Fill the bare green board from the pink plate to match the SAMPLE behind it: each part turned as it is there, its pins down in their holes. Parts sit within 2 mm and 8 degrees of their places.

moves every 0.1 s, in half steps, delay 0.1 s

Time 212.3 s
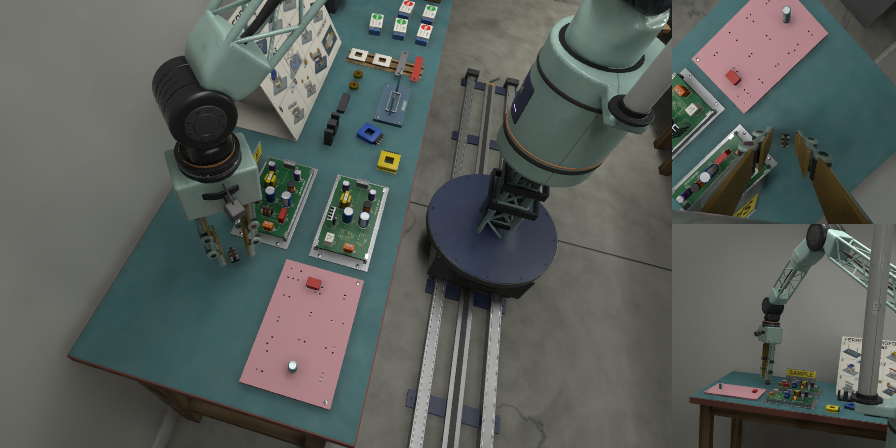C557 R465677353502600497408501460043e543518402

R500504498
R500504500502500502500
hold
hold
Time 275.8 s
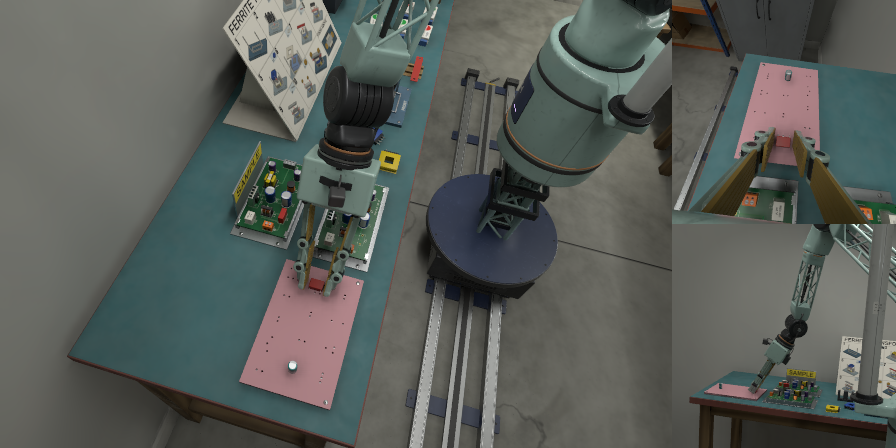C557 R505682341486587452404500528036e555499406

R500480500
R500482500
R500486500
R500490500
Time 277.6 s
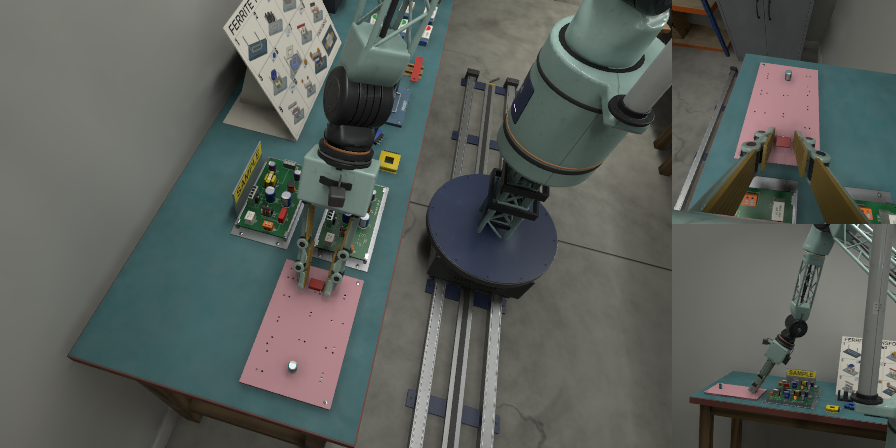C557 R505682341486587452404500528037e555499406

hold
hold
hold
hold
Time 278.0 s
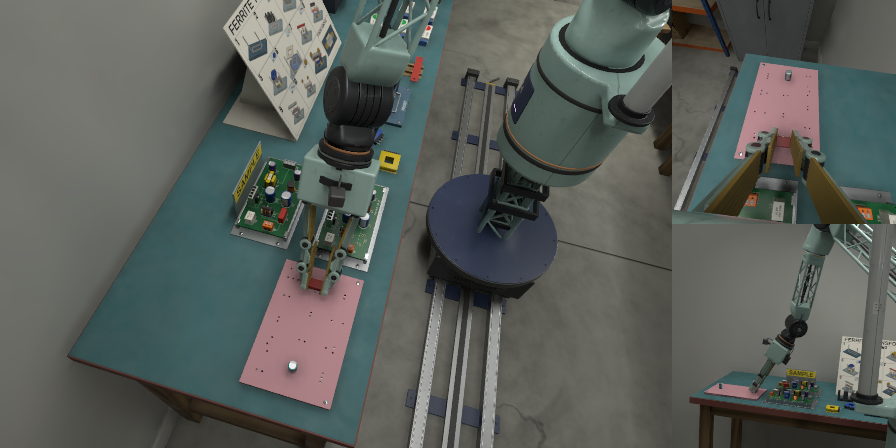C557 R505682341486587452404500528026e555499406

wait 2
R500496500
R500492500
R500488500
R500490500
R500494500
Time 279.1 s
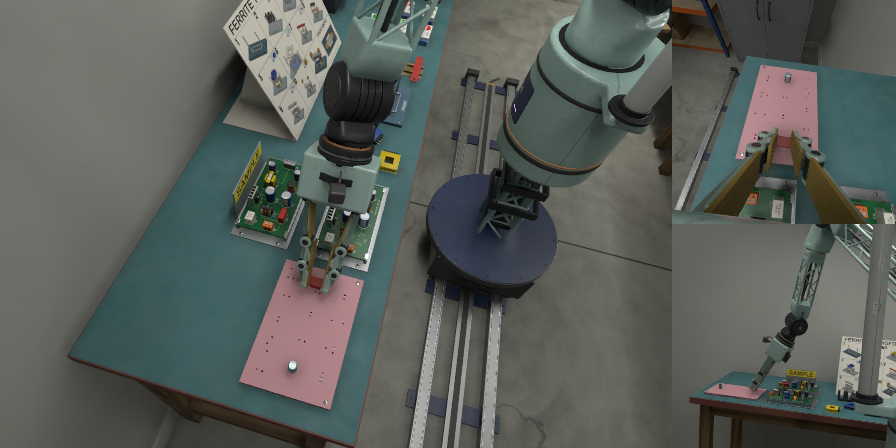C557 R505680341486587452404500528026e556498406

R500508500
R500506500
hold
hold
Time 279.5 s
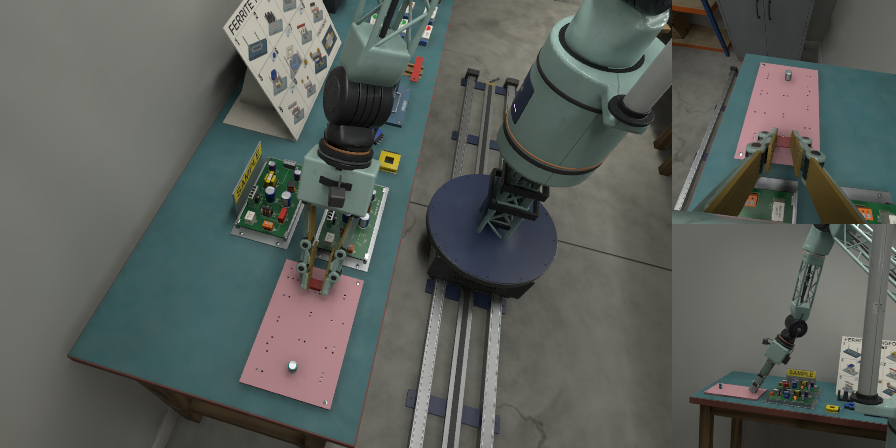C557 R505682341486587452404500528026e555499406

R500500500500500500510
hold
hold
hold
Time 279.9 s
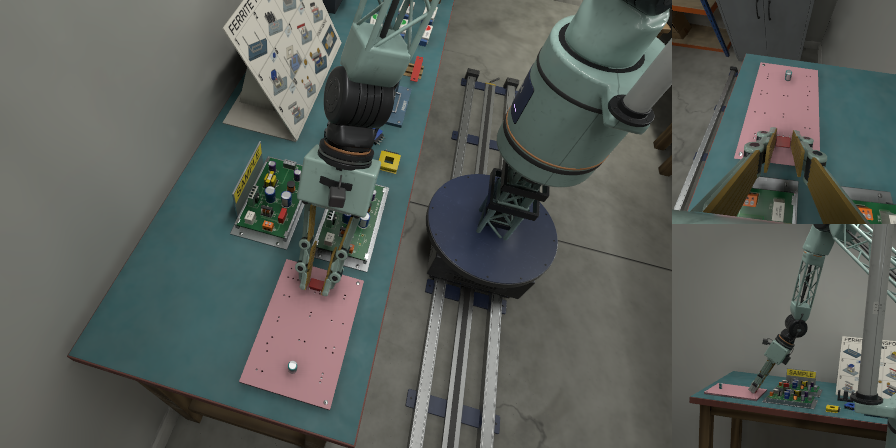C557 R505682341486586452404500528035e555499406

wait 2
R500494500500500500517
R500486500
R500480500
R500482500
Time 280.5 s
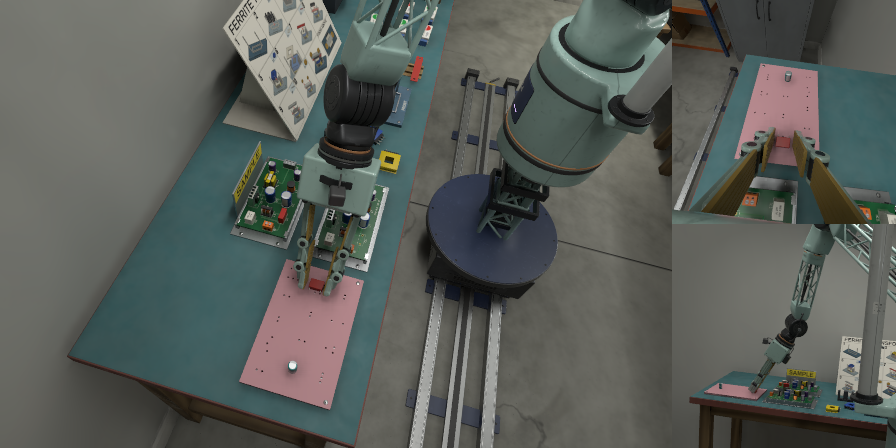C557 R505680341486586452404500528039e556498406

R500486500
R500490500
hold
hold
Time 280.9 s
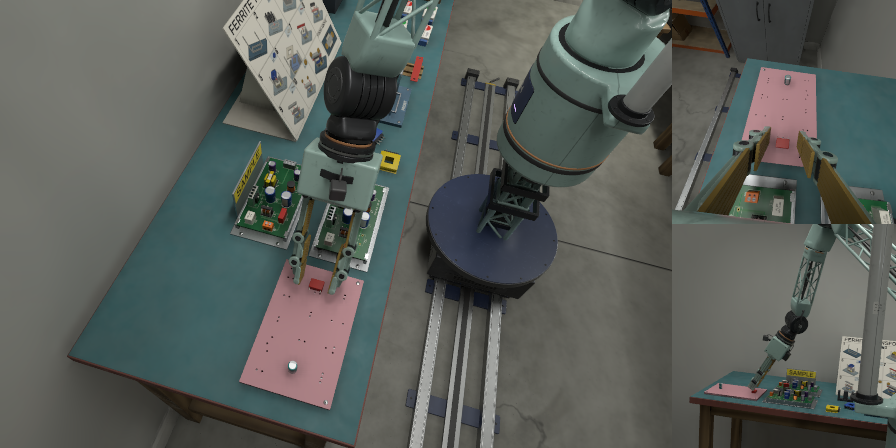C557 R505677341486586452404500528053e557496407

R500500498
hold
hold
hold
R500508502500500498484
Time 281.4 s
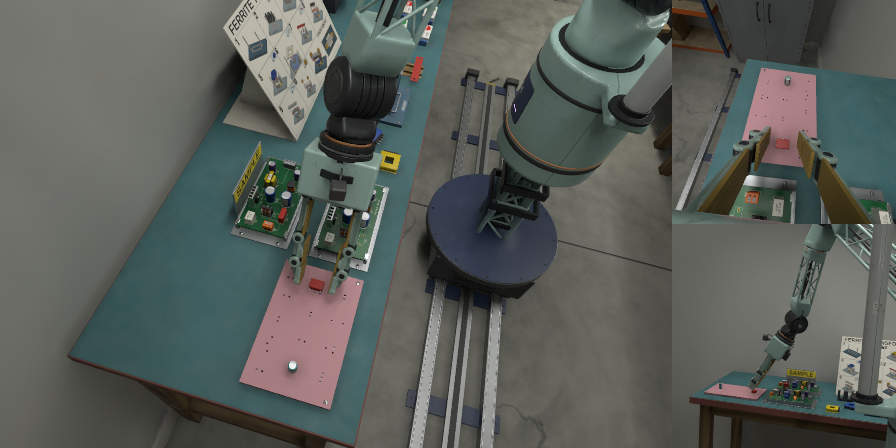C557 R505677341486586452404500528053e557496407

R500516502
R498520500500500500500
R500516500
R500512500
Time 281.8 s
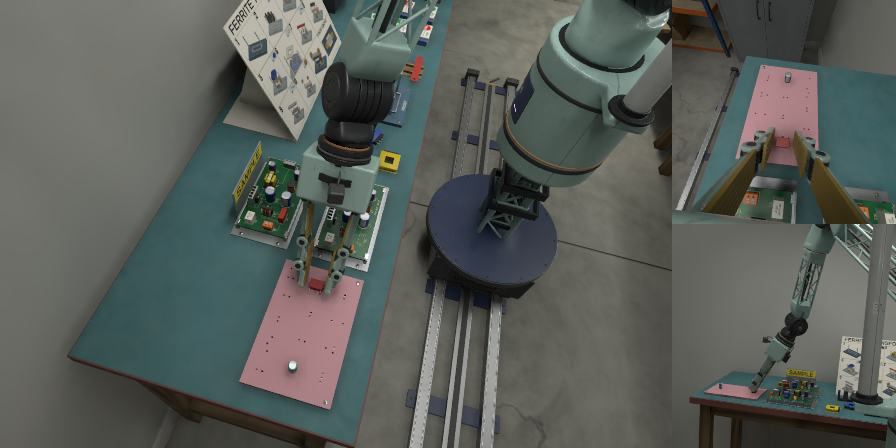C557 R505680341486587452404500528037e556498406

R500510500
hold
hold
hold
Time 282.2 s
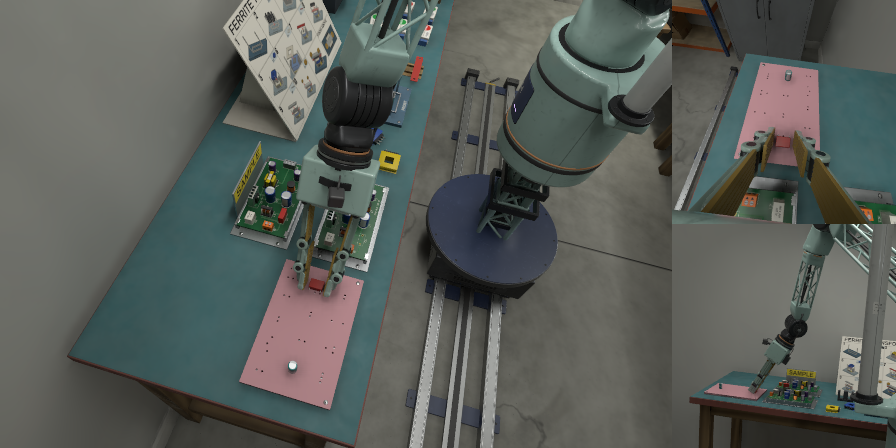C557 R505682341486587452404500528037e555499406

R500500500500500500463
hold
hold
hold
hold
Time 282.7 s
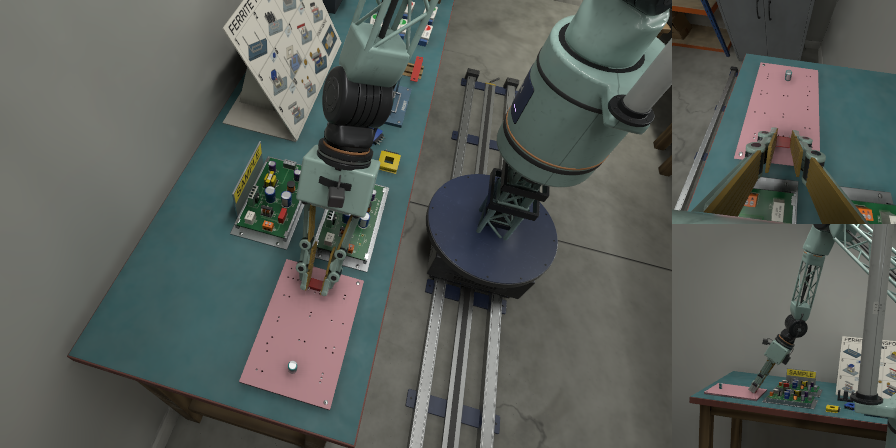C557 R505682341486587452404500528026e555499406

hold
R500496500
R500492500
R500488500
R500490500
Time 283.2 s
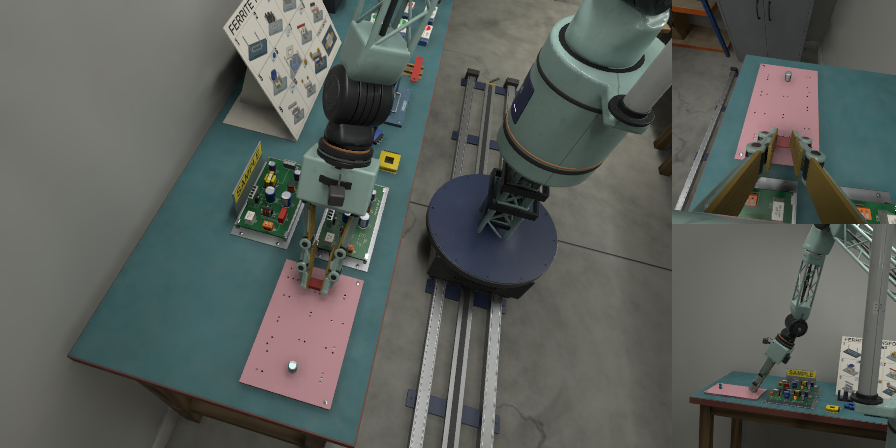C557 R505681341486587452404500528026e555499406

R500494500
hold
R500506500
R500510500
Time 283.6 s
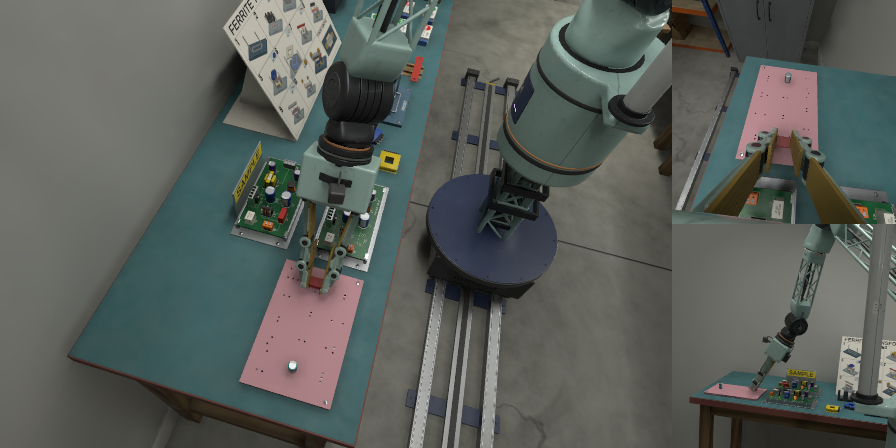C557 R505680341486587452404500528026e556498406

R500512500
R500508500
R500504500
hold
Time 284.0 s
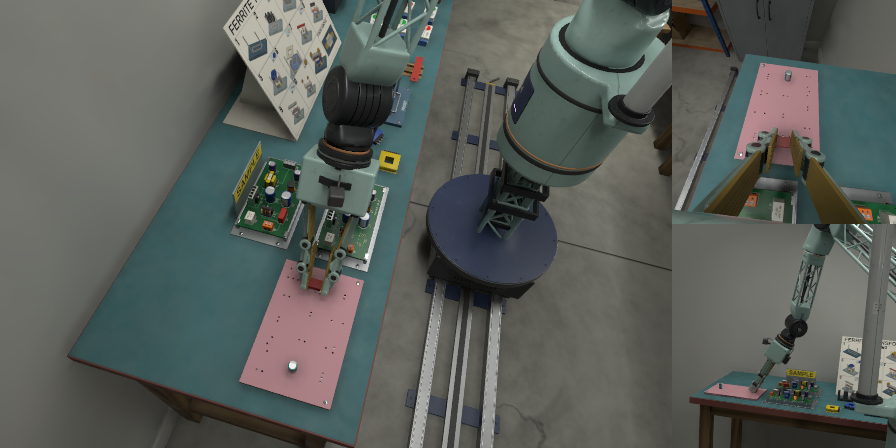C557 R505682341486587452404500528026e555499406

hold
R500500500500500500510
hold
hold
hold
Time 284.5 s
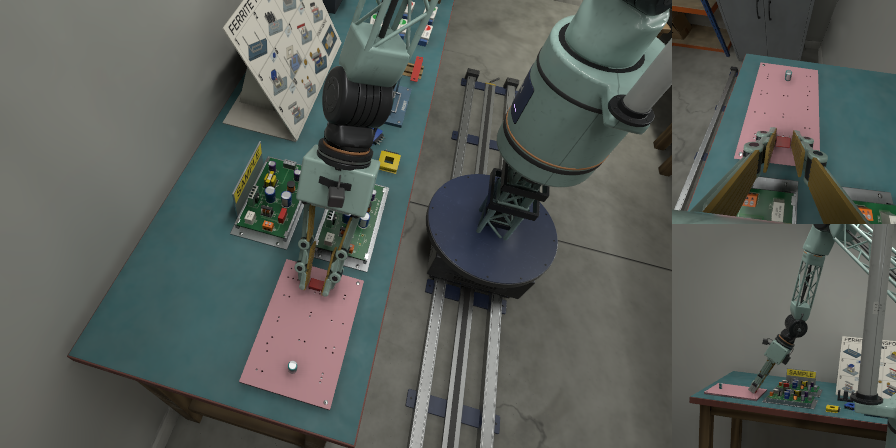C557 R505682341486587452404500528035e555499406

hold
hold
R500492500500500500517
R500484500
R500478500
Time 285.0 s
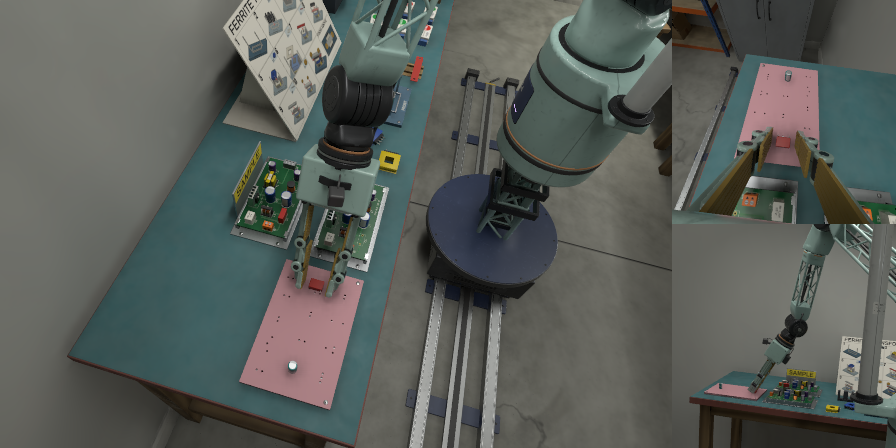C557 R505681341486586452404500528051e555499406

R500480500
R500486500
R500492500
R498498500500498500500
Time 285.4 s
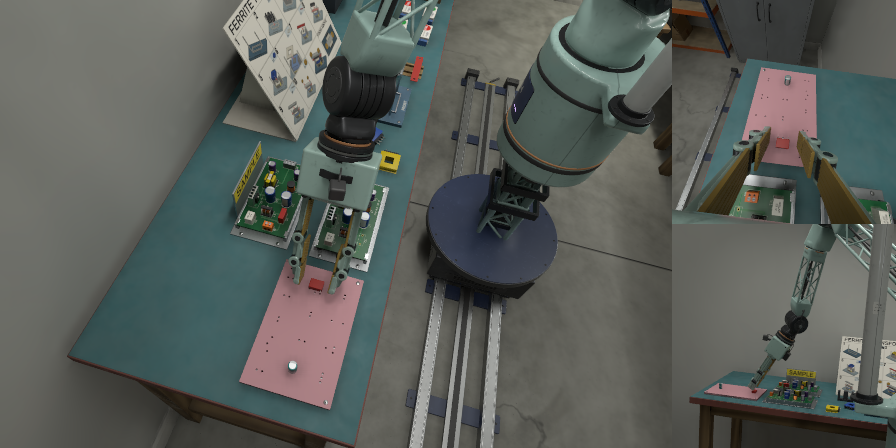C557 R505677341486587452404500528053e557496407

hold
R500500500
hold
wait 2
R500508500500500500484
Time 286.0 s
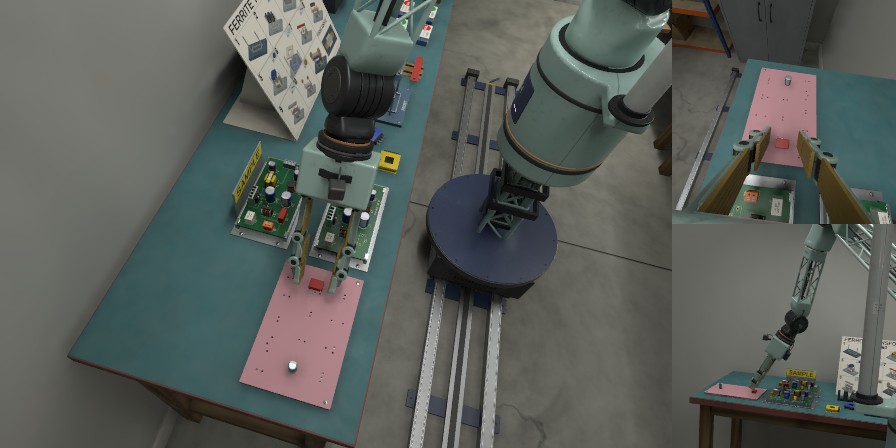C557 R505677341487587452404500527053e557496407

R500518502
R500522500
R500516500
R500512500
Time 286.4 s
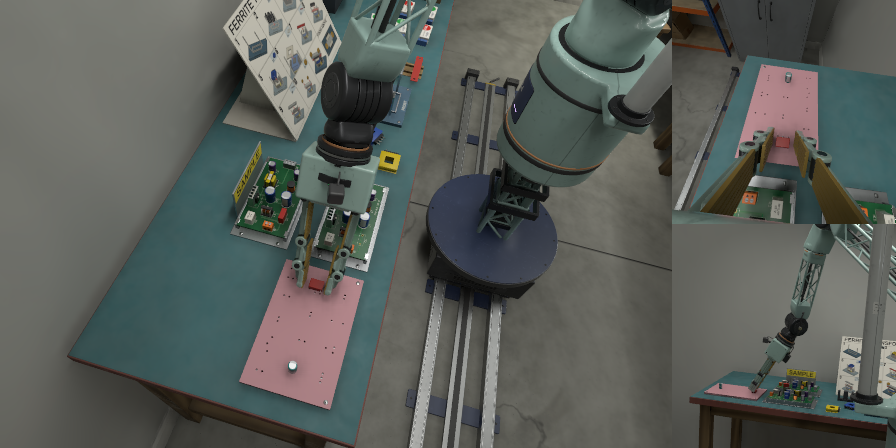C557 R505680341487587452404500527037e556498406

hold
R500506500
hold
hold
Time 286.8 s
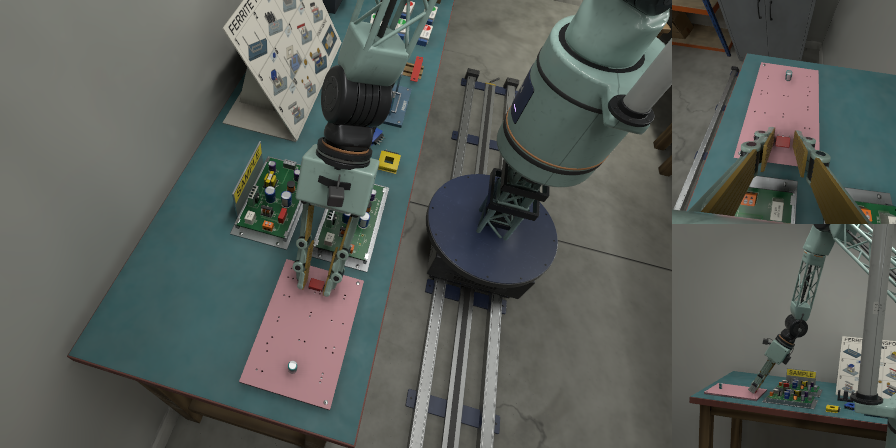C557 R505682341487587452404500527037e555499406

R500498500500500500463
hold
hold
hold
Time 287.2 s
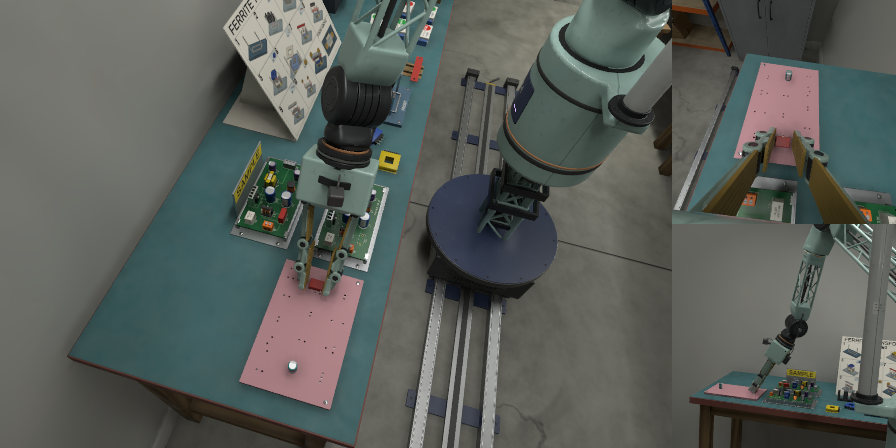C557 R505682341487587452404500527027e555499406

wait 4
R500496500
R500492500
R500488500
R500490500
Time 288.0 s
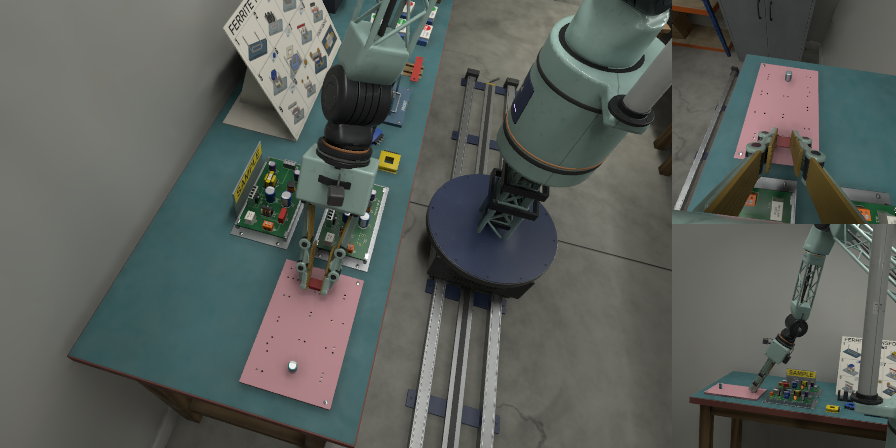C557 R505681341487586452404500527026e555499406

R502494500500502500500
hold
R502506500
R500512500
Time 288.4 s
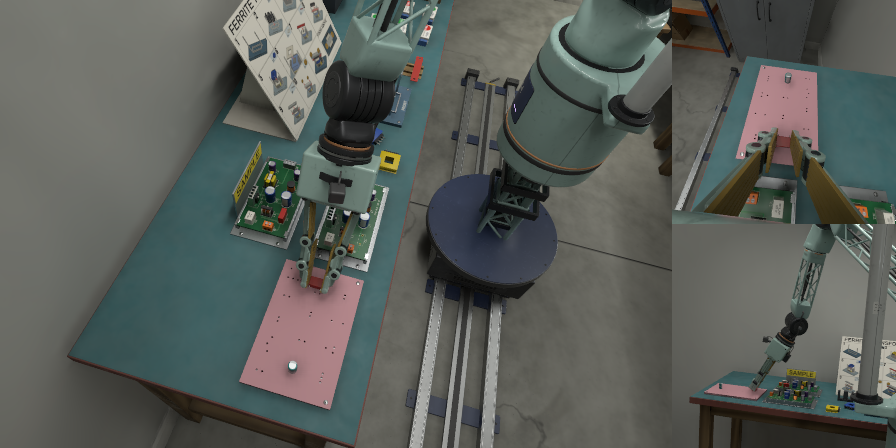C557 R505679341486586452404500528026e556498406

R500512500
R500508500
R500504500
hold
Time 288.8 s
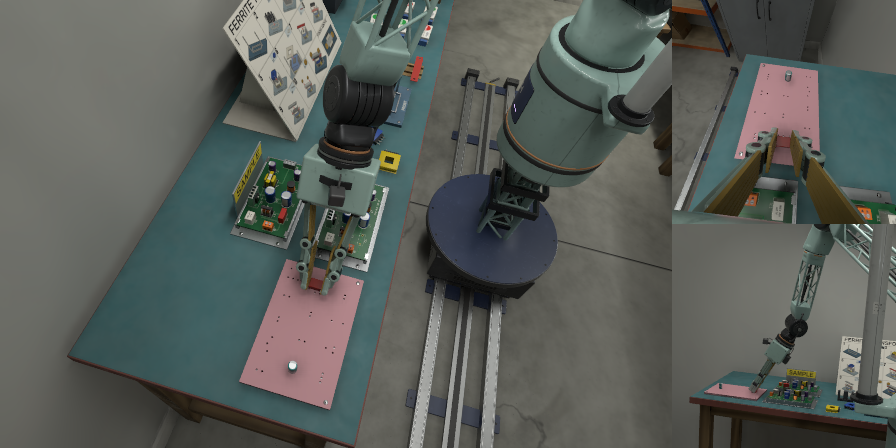C557 R505681341486586452404500528026e555499406

hold
R500500500500500500510
hold
hold
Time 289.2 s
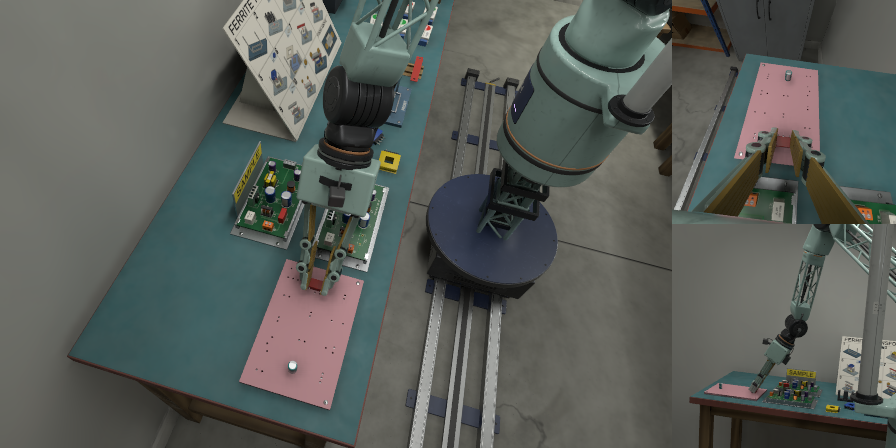C557 R505682341486587452404500528027e555499406

hold
hold
hold
R500494500500500500517
R500486500
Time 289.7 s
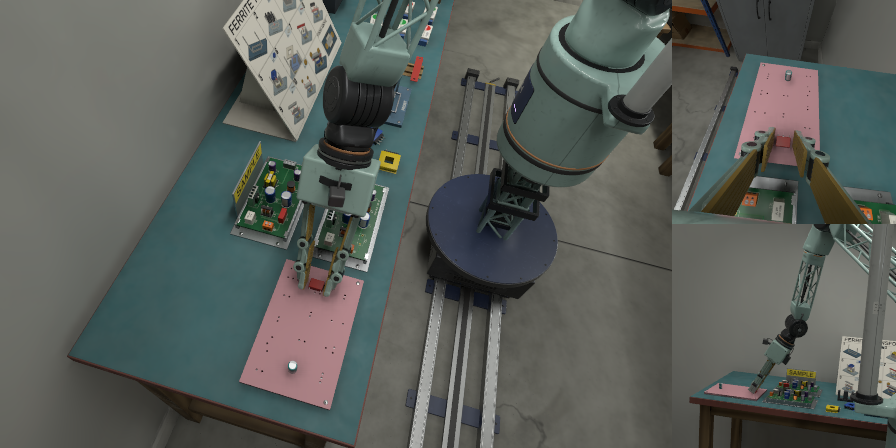C557 R505682341486587452404500528039e555499406

R500482500
R500482500
R500486500
R500490500
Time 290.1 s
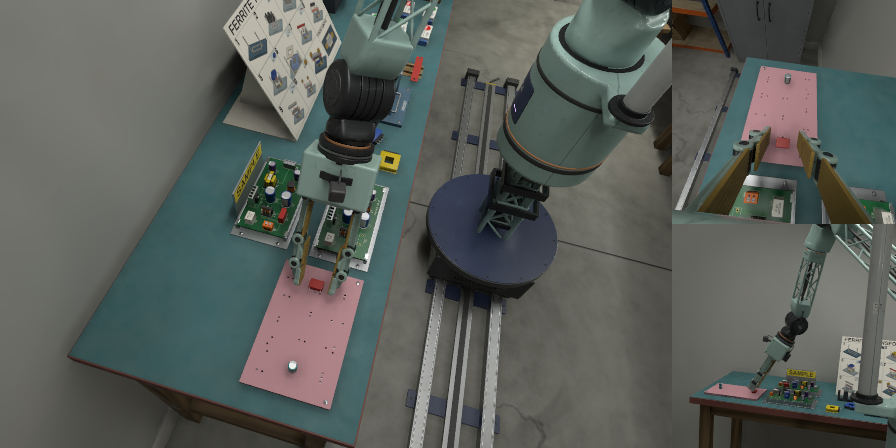C557 R505678341486586452404500528053e557497407

hold
R498498498
hold
hold
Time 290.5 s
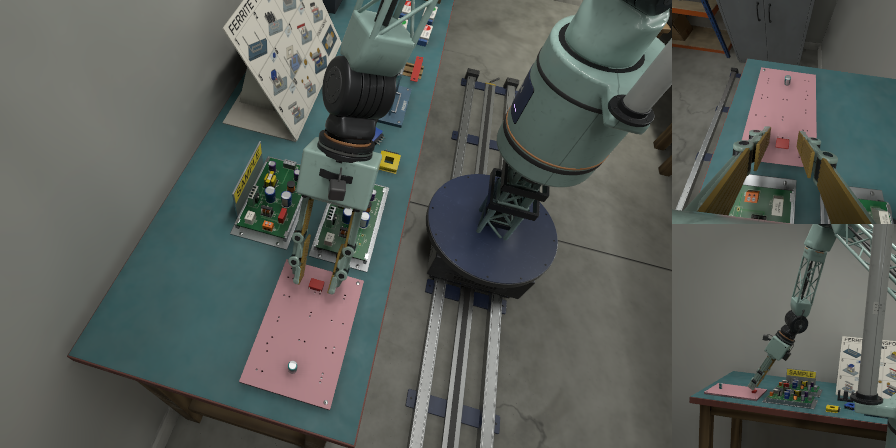C557 R505677341486587452404500528053e557496407

hold
R502510500500500500484
R502518502
R500520502
R500516500
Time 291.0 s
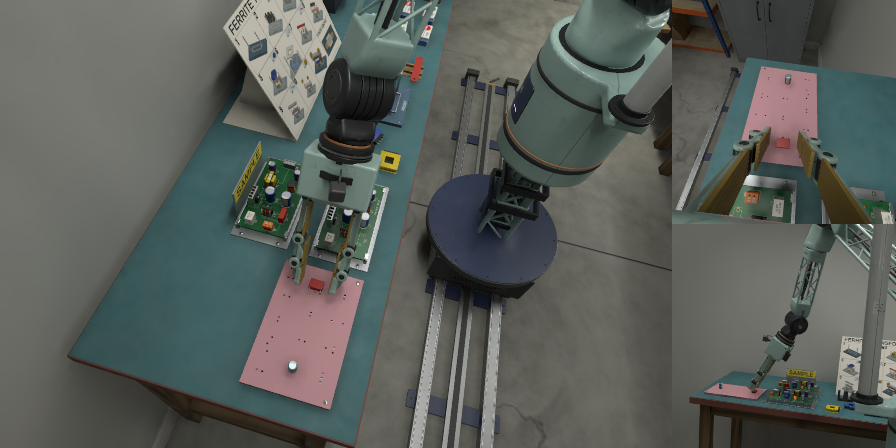C557 R505679341486587452404500528052e557497406

R500512500
R500510500
hold
R500502500
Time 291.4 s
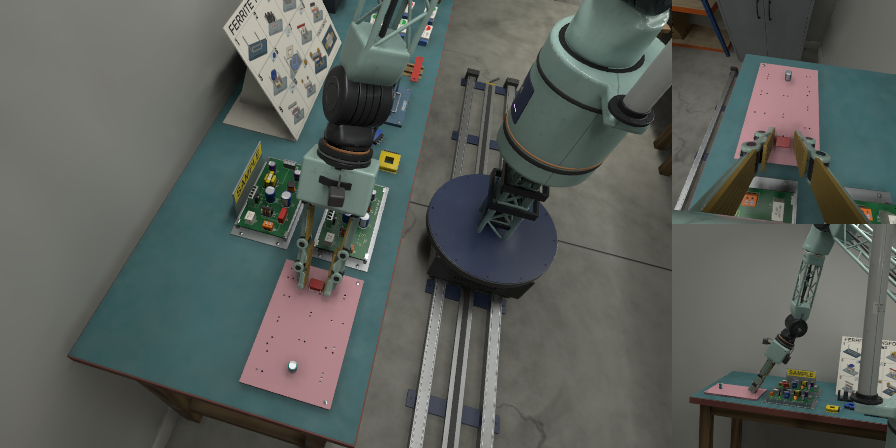C557 R505682341486587452404500528037e555499406

hold
R500500500500500500463
hold
hold
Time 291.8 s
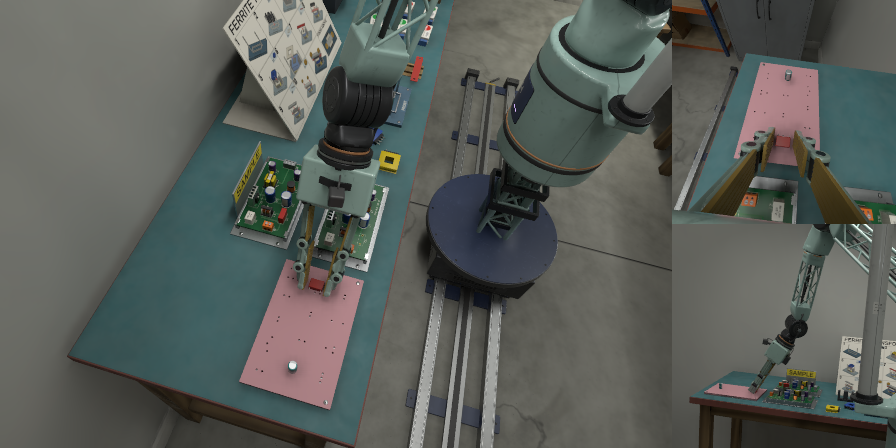C557 R505682341486587452404500528037e555499406

hold
hold
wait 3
R500496500
R500492500
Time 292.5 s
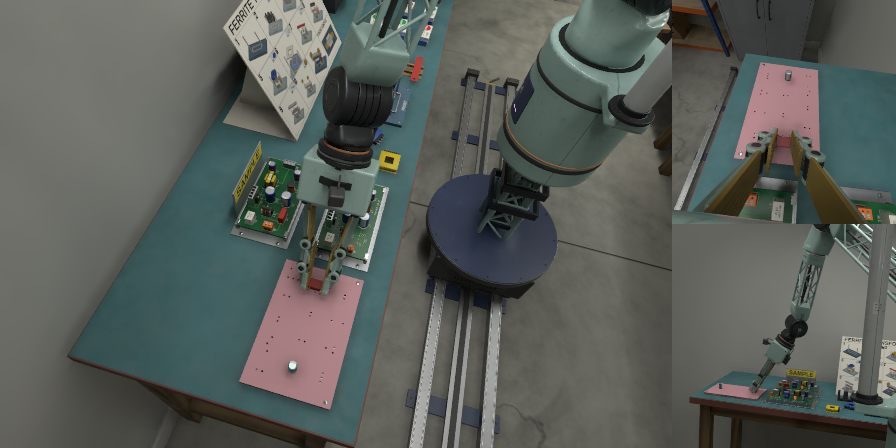C557 R505682341486587452404500528026e555499406

R500488500
R500490500
R500494500
hold
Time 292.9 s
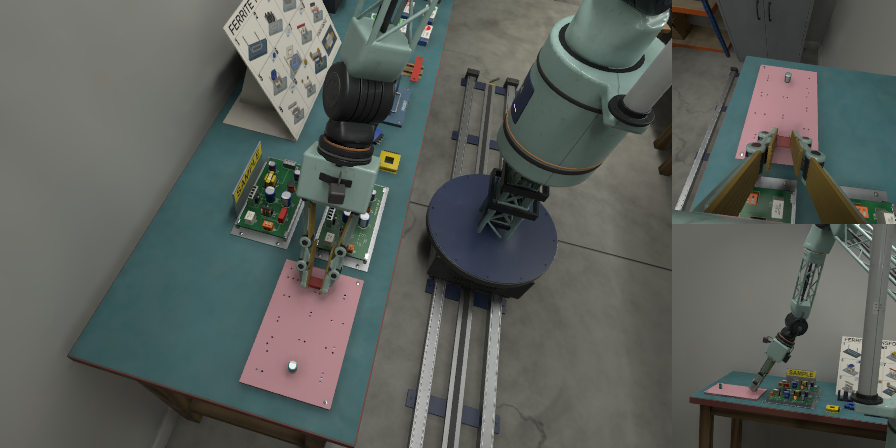C557 R505680341486587452404500528026e556498406

R502506500
R502510500
R500512500
R500510500
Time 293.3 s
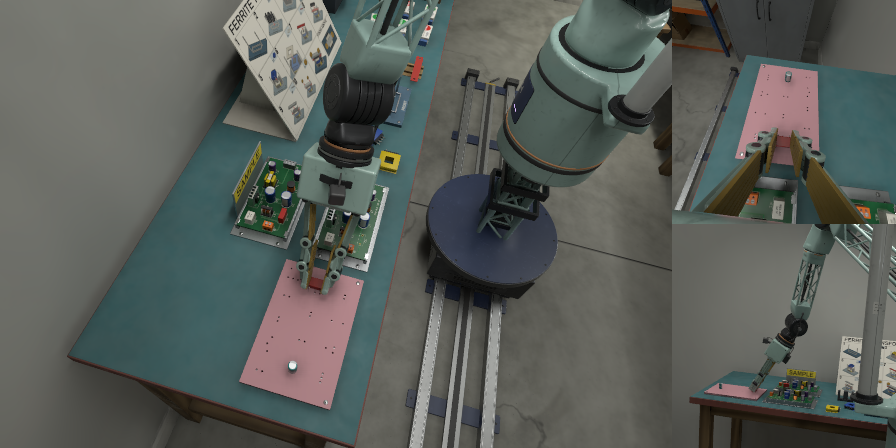C557 R505681341486587452404500528026e556498406

hold
hold
hold
R500500500500500500510
hold
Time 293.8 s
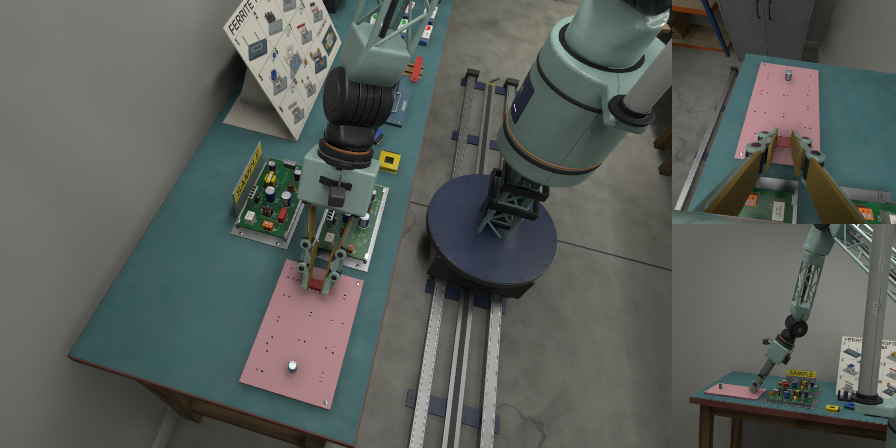C557 R506682341486587452404500528026e555499406

hold
hold
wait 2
R500494500500500500517
R500486500
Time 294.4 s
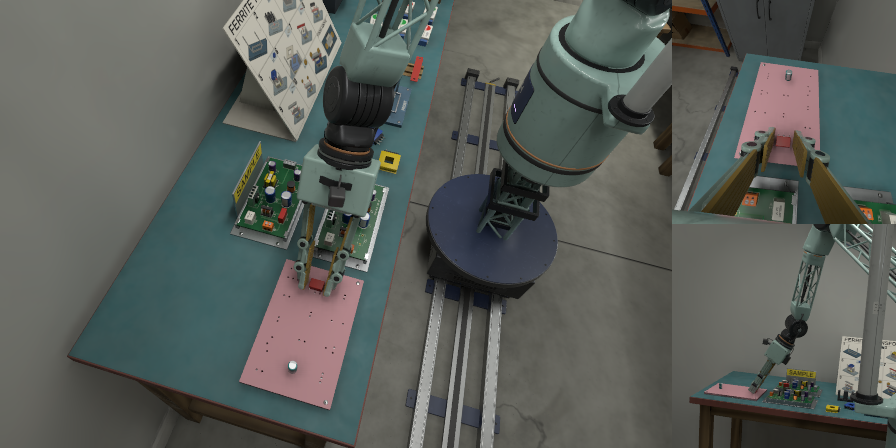C557 R506682341486587452404500528036e555499406

R500480500
R500482500
R500486498
R500490498
